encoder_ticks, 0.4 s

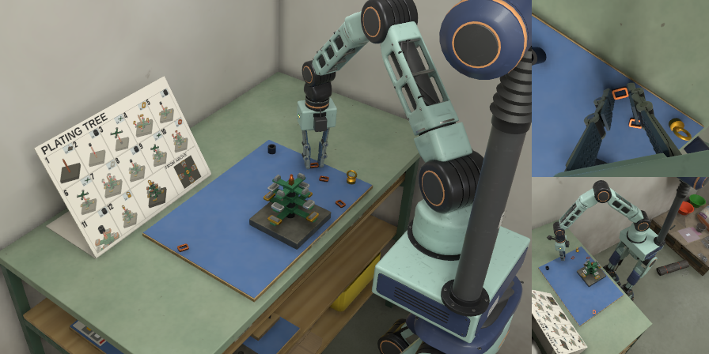R joints 28 46 3 94 -3 40 18, 511 -232 34, 0 0 -100, -66 -75 0, 25. Torso joints 378. Base. Camera -315 1052 1156, 48 -62 -61, -79 -61 0
2366,2569,2081,3119,2012,2505,2252,25,378,0,0,2048

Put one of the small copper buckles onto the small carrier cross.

2370,2511,2102,3138,1998,2543,2252,19,378,0,0,2048
